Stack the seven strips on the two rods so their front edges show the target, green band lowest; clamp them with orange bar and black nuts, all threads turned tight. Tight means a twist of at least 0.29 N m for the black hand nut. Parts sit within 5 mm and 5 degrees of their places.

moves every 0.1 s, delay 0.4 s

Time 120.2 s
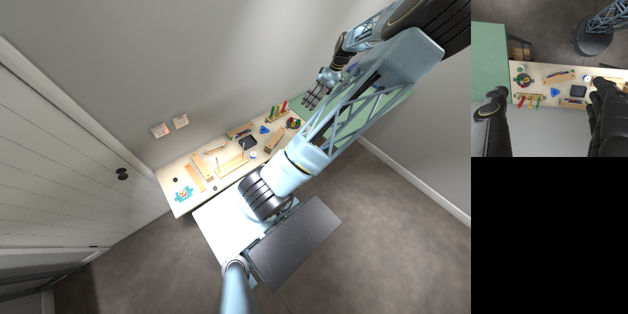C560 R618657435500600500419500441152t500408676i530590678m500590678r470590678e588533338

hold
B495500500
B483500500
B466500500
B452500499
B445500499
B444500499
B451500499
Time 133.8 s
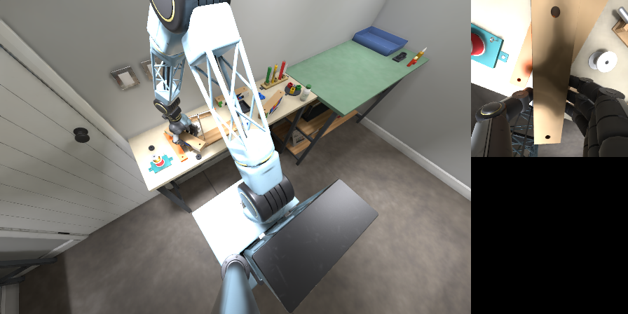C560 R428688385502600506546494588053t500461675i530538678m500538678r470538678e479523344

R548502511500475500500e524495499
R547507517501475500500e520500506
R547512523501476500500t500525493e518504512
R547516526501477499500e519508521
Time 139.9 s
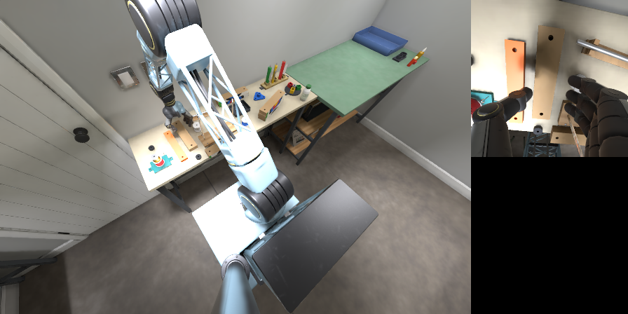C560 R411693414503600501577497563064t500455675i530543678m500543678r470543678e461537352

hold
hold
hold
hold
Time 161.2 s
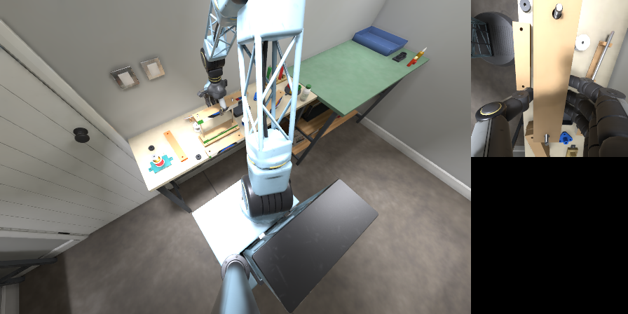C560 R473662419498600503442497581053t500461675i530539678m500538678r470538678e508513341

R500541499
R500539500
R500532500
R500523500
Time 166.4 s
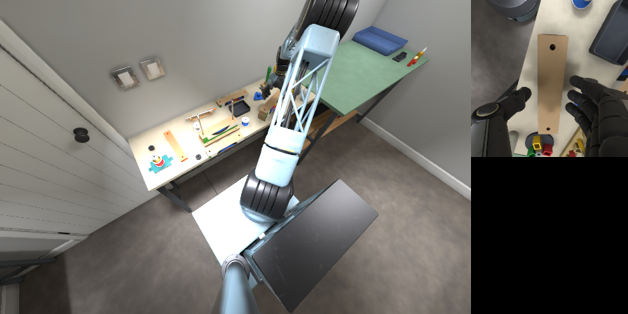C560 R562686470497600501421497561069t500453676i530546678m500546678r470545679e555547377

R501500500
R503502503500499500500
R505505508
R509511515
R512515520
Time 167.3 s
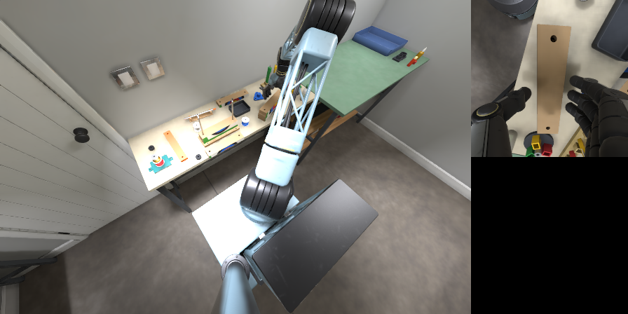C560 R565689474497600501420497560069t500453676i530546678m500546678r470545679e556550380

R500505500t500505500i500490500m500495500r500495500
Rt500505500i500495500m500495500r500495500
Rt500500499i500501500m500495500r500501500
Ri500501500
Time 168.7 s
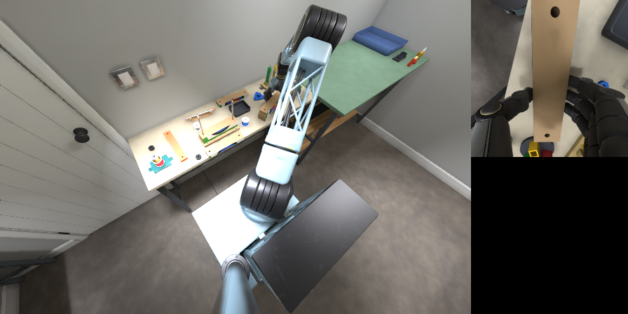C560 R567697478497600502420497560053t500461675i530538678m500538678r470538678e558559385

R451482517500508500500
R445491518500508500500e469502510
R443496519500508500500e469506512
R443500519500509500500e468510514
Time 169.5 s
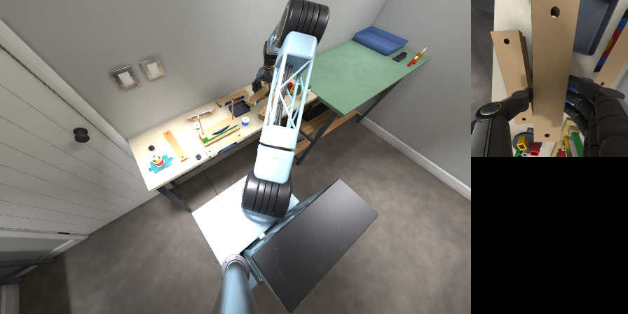C560 R543686486498600502429497570053t500461675i530538678m500538678r470538678e543555387

R445513519501508500500
R451518516501507500500
R460524513501506500500
R473526509
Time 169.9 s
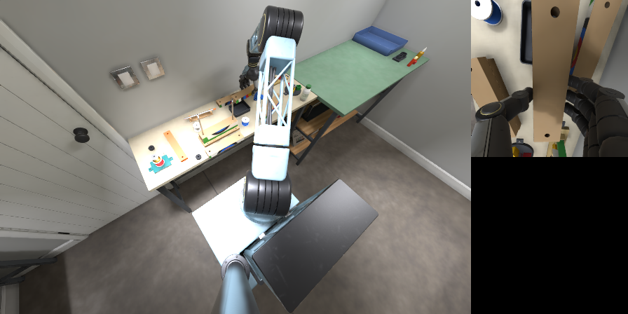C560 R520688494498600502438498579053t500461675i530538678m500538678r470538678e529561393

R486524505500502501500
R496518501
R501513500
R501509500501500500500
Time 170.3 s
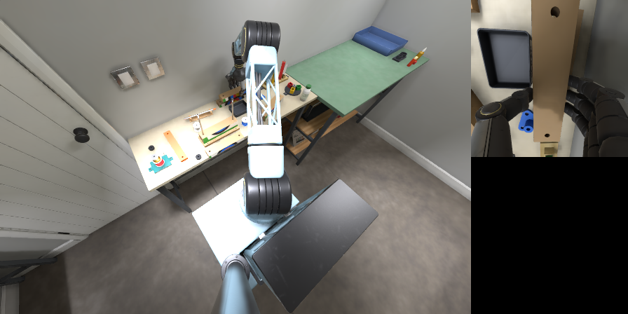C560 R501695501499600502447498585053t500461675i530538678m500538678r470538678e516571399

hold
hold
hold
R500500500t500520495i500488498m500489498r500489498
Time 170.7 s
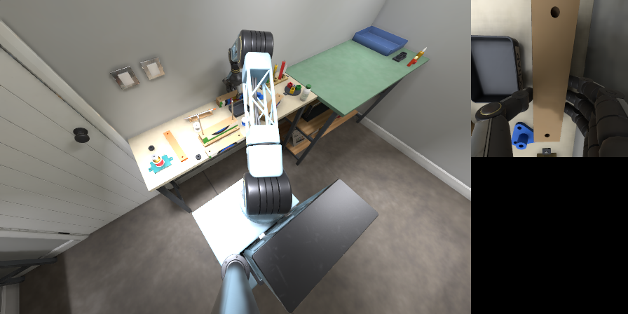C560 R497703502498600502448497586053t500461675i530538678m500538678r470538678e514578401

R500499500t500507499i500496500m500496500r500496500
Rt500499500i500501500m500501500r500501500
hold
Ri500501500m500501500r500501500
Rt500500499i500501500m500501500r500501500
Rt500498500i500503500m500503500r500503500
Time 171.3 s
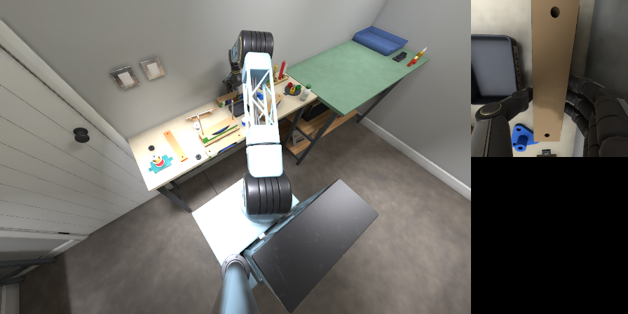C560 R497704502498600503449497586055t500460675i530538678m500538678r470538678e514578401

Rt500493500i500507500m500507500r500507500
Rt500492501i500506500m500506500r500506500
Rt500495501i500504500
Rt500498500
R500497499m500500499
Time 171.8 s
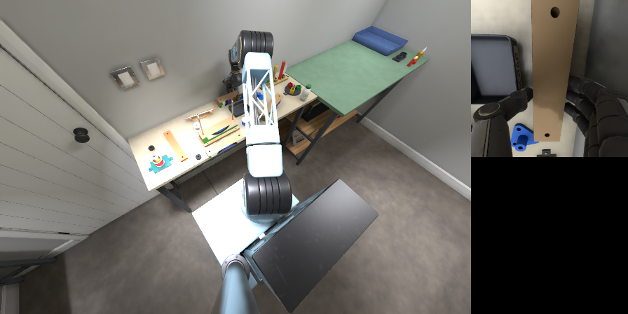C560 R497704502498600503449497586060t500458675i530541678m500541678r470541678e514578401

R501492499m500499500
R506483496500498500500
R515475492500496500500
R527472487500494500500
R537474482500493500500
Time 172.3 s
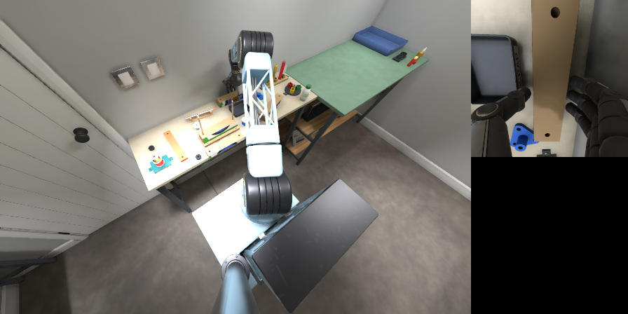C560 R497704502498600503449497586070t500452676i530546678m500546678r470546678e514577401

R542480478499493500500m500501500
R546485477499493500500
R548488476499493500500
R550490475500493500500
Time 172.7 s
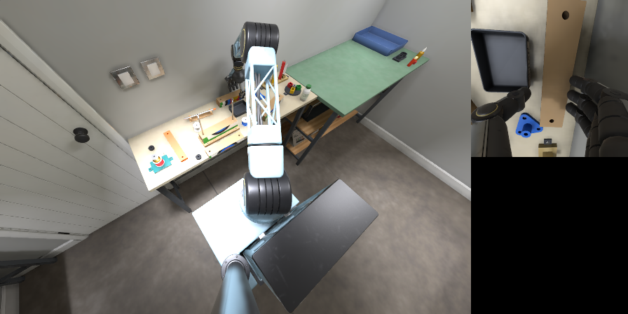C560 R503695500498600503445497583069t500452676i530546678m500545678r470546678e518569398

R549491475500493500500
R549492475499493500500
R549494476499493500500
R550495476499493499500
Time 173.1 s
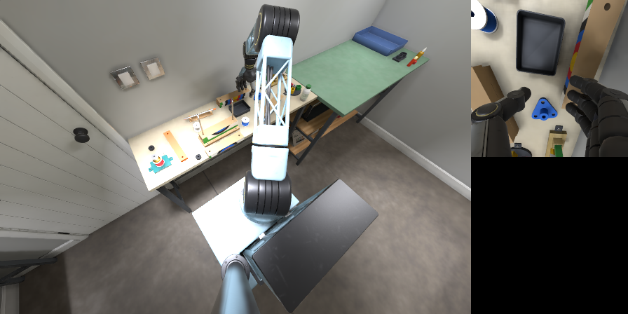C560 R520689490498600503436497577070t500452676i530546678m500545678r470546678e529558391

R547498476500493499500
R541503478500493500500
R534510482499494500500e526500492
R528516487499495500500e522505497
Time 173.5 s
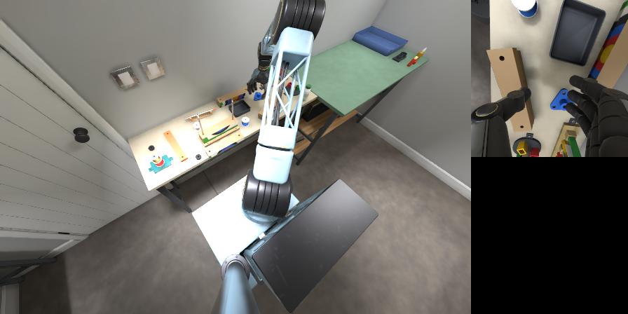C560 R540686481498600502429497570070t500452676i530546678m500546678r470546678e541550384

R519518491
R509515496500498500500
R502509498
R500505499
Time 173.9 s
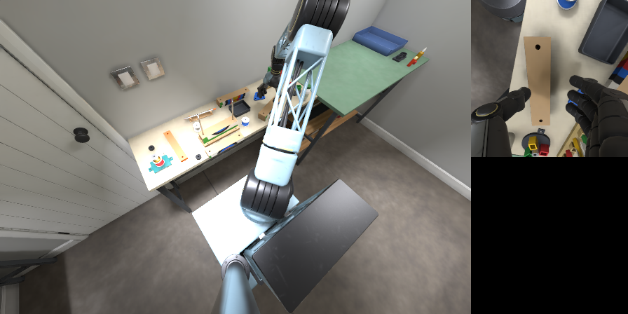C560 R557686472498600502422497563070t500452676i530546678m500546678r470546678e552547379

hold
hold
hold
R501502503
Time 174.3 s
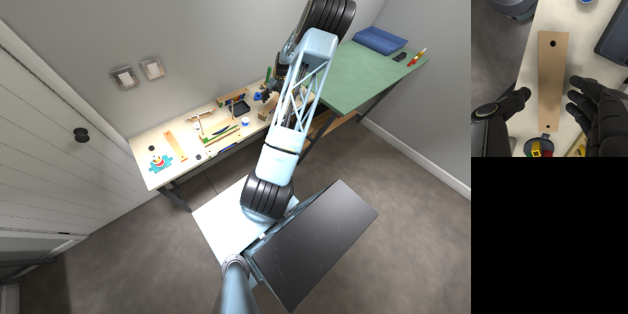C560 R562693469497600502420497560070t500452676i530546678m500546678r470546678e556550379

R504505507
R507512512
R510517515
R508521512500499500500
R505520508t500502500i500498500m500498500r500498500
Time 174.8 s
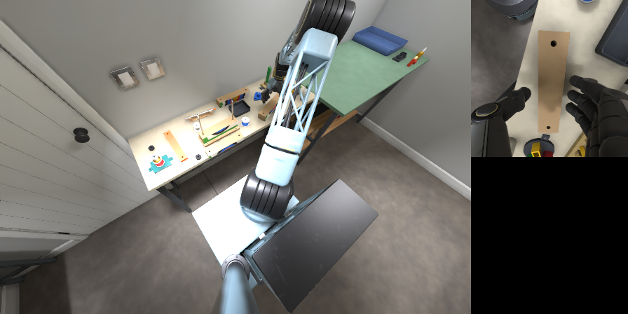C560 R562693470498600502420497560070t500452676i530546678m500546678r470546678e556550380

R502516503t500505500i500495500m500495500r500495500
R501511501t500509500i500491500m500491500r500491500
Rt500506500i500499500m500499500r500495500
R500501500t500507499i500496499m500497499r500497499
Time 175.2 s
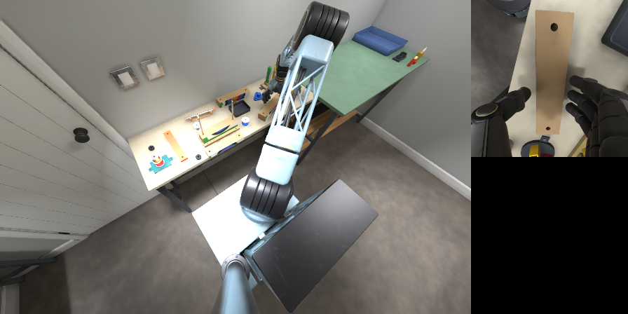C560 R565699475497600501420497560070t500452676i530546678m500546678r470546678e558558384

Rt500516496i500493498m500493498r500493498
Rt500526492i500486497m500486497r500487497
Rt500527491i500485497m500485497r500485497
Rt500529491i500482497m500482497r500482497
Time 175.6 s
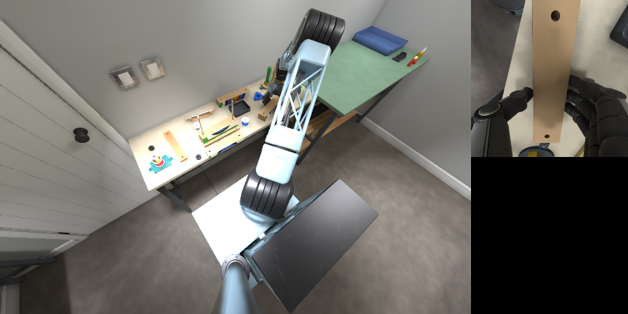C560 R566704476498600501420497560059t500458676i530540678m500540678r470539678e558561386

hold
hold
hold
hold
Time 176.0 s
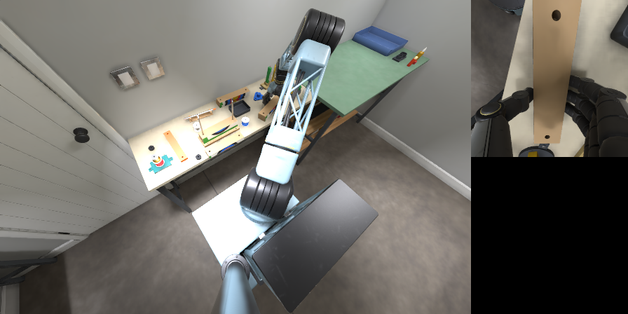C560 R566704476498600502420497560054t500462675i530539677m500539677r470539677e558561386

R500499499
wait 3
R499493500
R497485498
R491473492500501500500
R483466485
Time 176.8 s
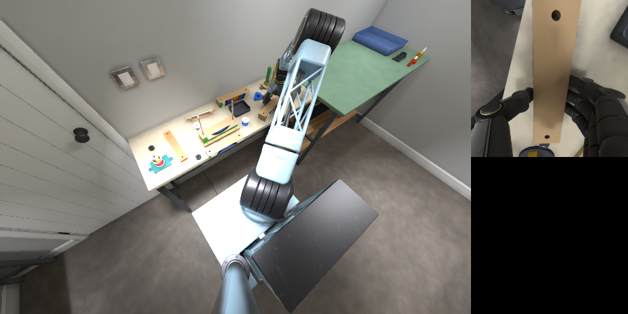C560 R566704475498600502420497560053t500462675i530539678m500538678r470538678e558561386

R475461479500501500500
R469460475500501500500
R466461472499502500500
R464462472499502500500
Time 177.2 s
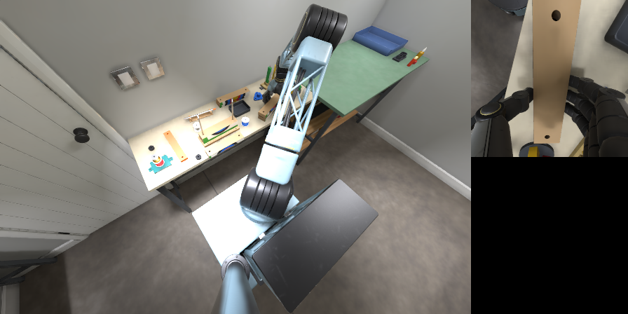C560 R565699474498600502420497560053t500462675i530539678m500538678r470538678e557557384

R464464471499502500500
R464465470
R463466470499502501500
R462466471499502501500
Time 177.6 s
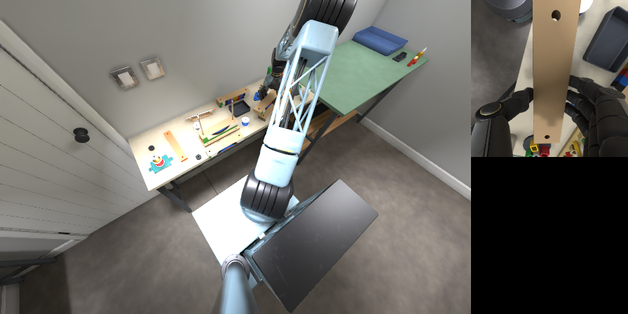C560 R553684465498600502421497562053t500462675i530539678m500538678r470538678e550541374

R461467471499502501500
R461467471499502500500
R461468472499503500500
R459468473499504500500
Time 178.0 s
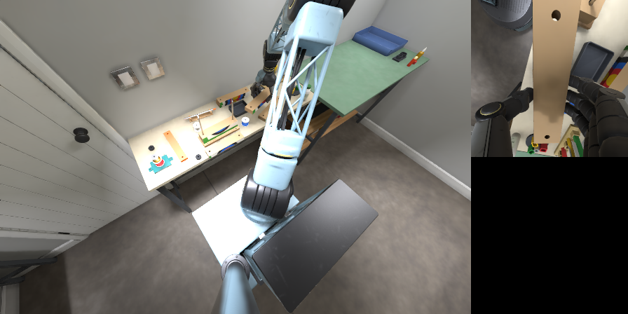C560 R539670453498600502423497563053t500462675i530539678m500538678r470538678e541528362

R458469474499504501500
R456470475499504501500
R454472477499505501500
R452475479499506500500
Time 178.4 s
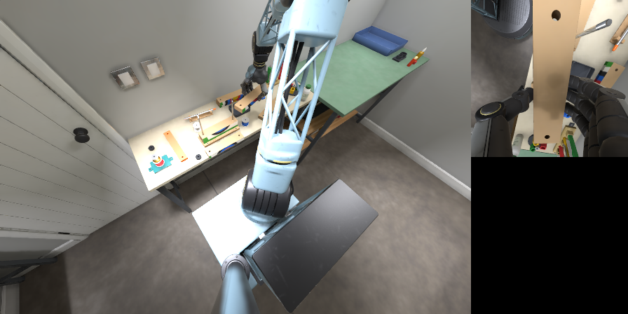C560 R524657442498600502425497566053t500462675i530539678m500538678r470538678e533518349

R450479480500507500500
R449484479500507500500
R448493478499507501500e488497490
R450501480499507501500e489499497
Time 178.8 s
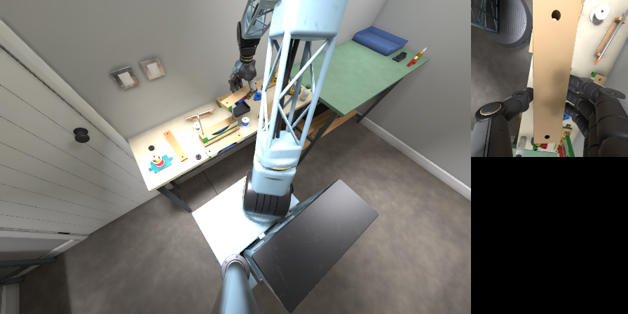C560 R506645432498600502429497571053t500462675i530539678m500538678r470538678e525511336

R459512485499506501500e490502504
R469517489500505500500
R483518493t500528492
R493513497
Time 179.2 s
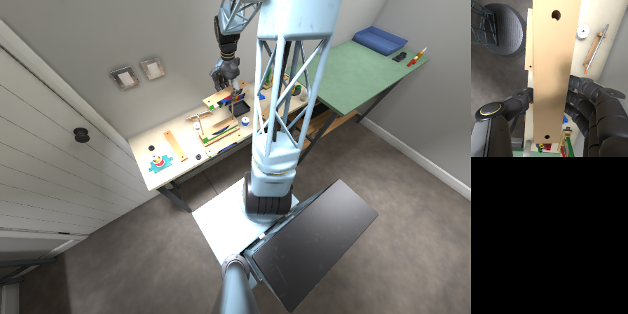C560 R486638423499600503437497577053t500462675i530539678m500538678r470538678e518508329

R500507500500500501500
R501503501
hold
hold
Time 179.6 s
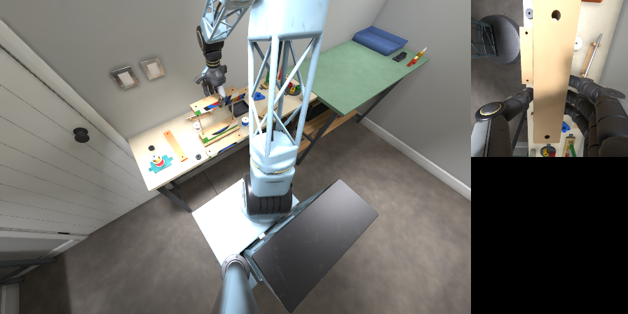C560 R473644418499600503442497582053t500462675i530538678m500538678r470538678e514509331

hold
R500503500
R500506500
R500509500
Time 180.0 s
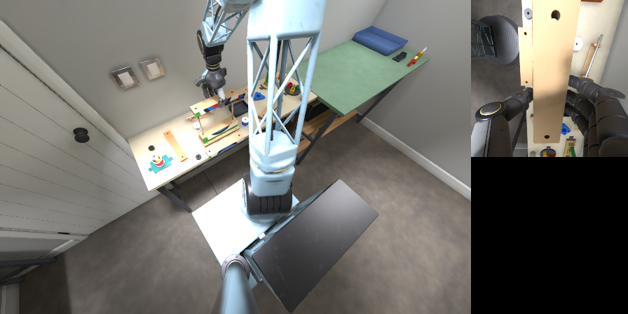C560 R473646418498600503442497582053t500461675i530538678m500538678r470538678e514509332

R500510500
R500509499t500527492m500484496r500484496
R500507499
R500504500
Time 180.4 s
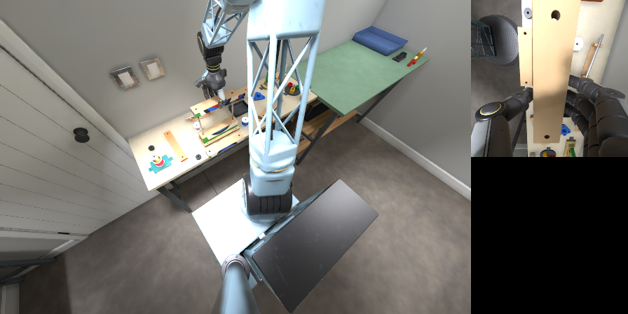C560 R473648418498600503442497582053t500461675i530538678m500538678r470538678e514509333

hold
R500500500
hold
hold
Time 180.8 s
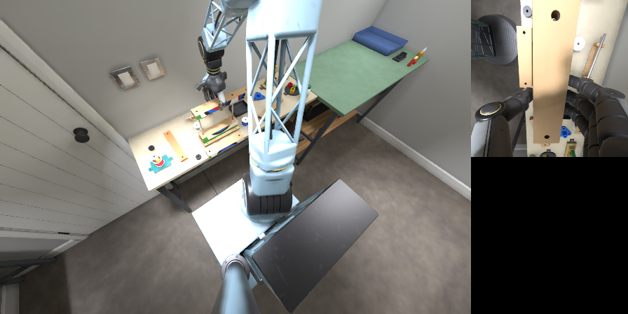C560 R473651418498600503442497582053t500461675i530538678m500538678r470537678e514510335

R500511500
R500520500
R500518500
hold
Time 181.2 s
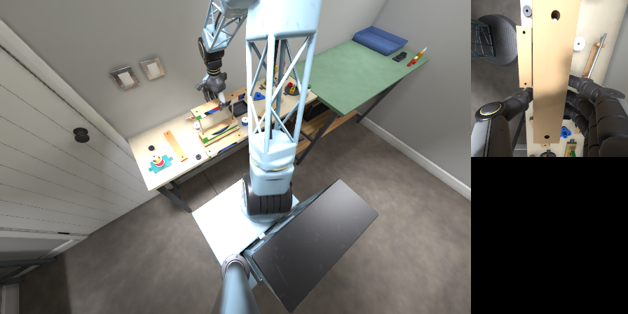C560 R473652418498600503442497582053t500461675i530538678m500538678r470537678e514510335

hold
hold
hold
R500500500
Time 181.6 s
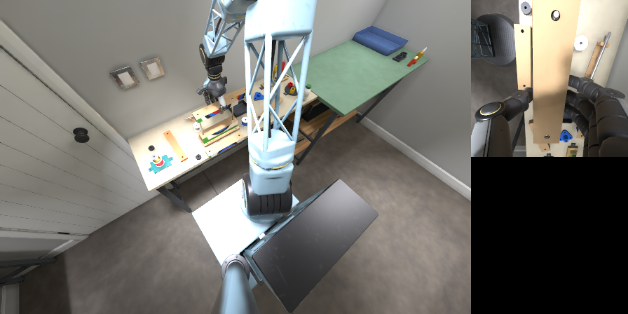C560 R473658418498600502442497582053t500461675i530538678m500538678r470537678e513512338

R500501500
R500506500
R500513500
R500525500
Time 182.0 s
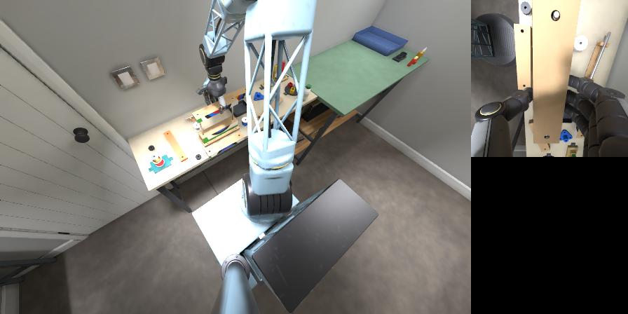C560 R473657418498600503442497582053t500461675i530538678m500538678r470537678e513512339

R500535500
R500542500
R500543500
R500542499
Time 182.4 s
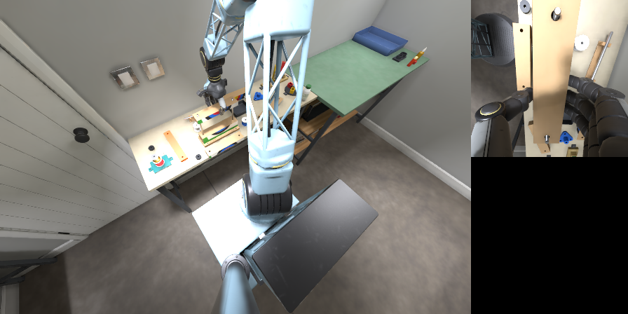C560 R473661418498600502442497582053t500461675i530538678m500538678r470537678e512513340

R500540499
R501534499
R500525500
R500516500
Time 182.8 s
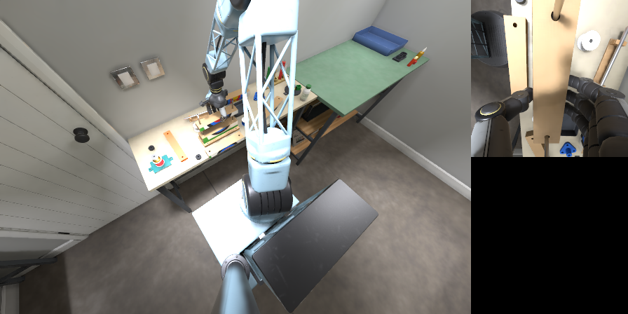C560 R472678418498600502442497582053t500461675i530538678m500538678r470537678e510519351

R500511500
hold
hold
hold
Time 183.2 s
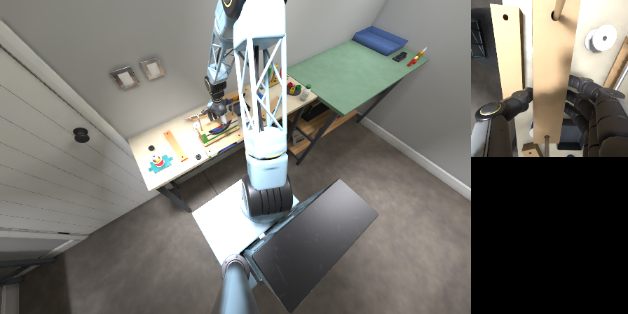C560 R472690418498600502442497581053t500461675i530538678m500538678r470537678e506525360

Rt500514497i500492498m500492498r500492498
R500499500t500499500i500499500m500499500r500499500
Ri500501500m500501500r500501500
hold
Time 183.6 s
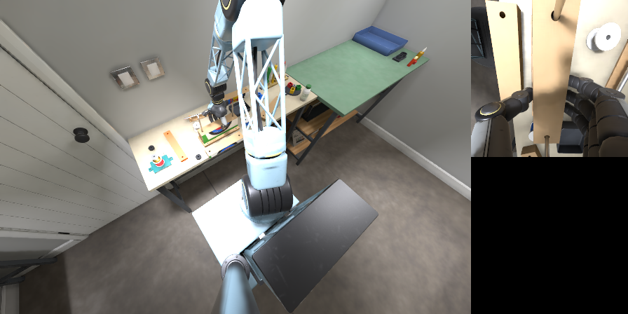C560 R473692418498600502442497582053t500461675i530538678m500538678r470537678e505527361

Rt500501500i500501500m500501500r500501500
Rt500500499i500501500m500501500r500501500
Rt500496500i500505500m500505500r500506500
Rt500493500i500507500m500507500r500508500
Rt500493501i500505500m500506500r500506500
Rt500496501m500503500
R500496500r500500501
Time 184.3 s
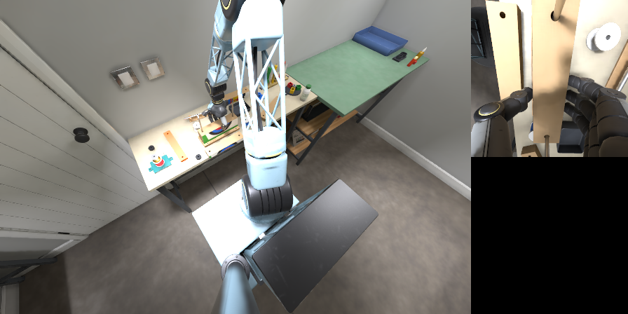C560 R473692418498600502442497582058t500458675i530540678m500540678r470539678e505527361

R500490500r500499500
R500480505t500501500r500499500
R501470514500501500500e512490489
R501467529
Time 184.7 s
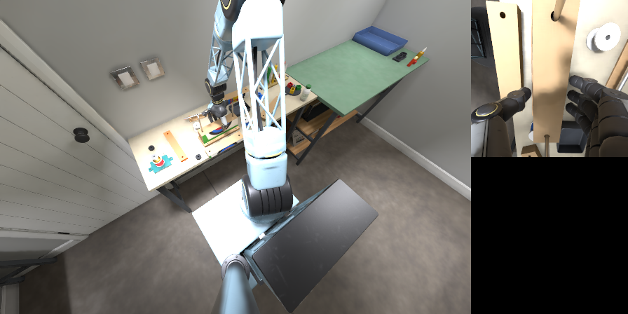C560 R473692418498600502442497582070t500452676i530545678m500546678r470546678e505527361

R502473543500502500500
R504483554
R507491558500502500500
R511497559
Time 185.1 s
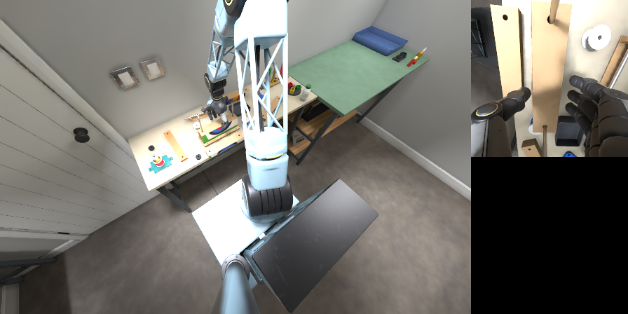C560 R473685421498600503442497582070t500452676i530545678m500546678r470545678e508524358

R513500559500501500500
R514503559500501500500
R515505558
R516507557501501500500
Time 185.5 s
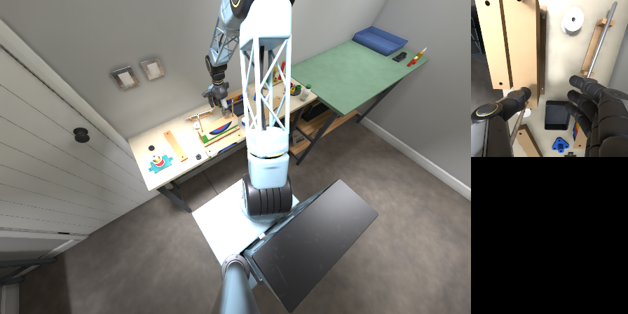C560 R474677440498600502444497583070t500452676i530545678m500546678r470545678e511527363

R516508557501502500500
R515512556
R515517554501502500500
R514522547
